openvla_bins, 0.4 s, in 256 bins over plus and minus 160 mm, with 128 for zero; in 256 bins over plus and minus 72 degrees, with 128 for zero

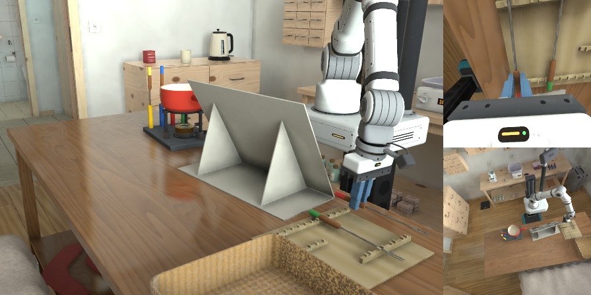R 305 124 930, -9 91 40, -84 15 -52, 12. Base. Camera 449, 1 -95 -31

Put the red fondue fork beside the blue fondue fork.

134 60 123 116 155 131 0 128 128 128
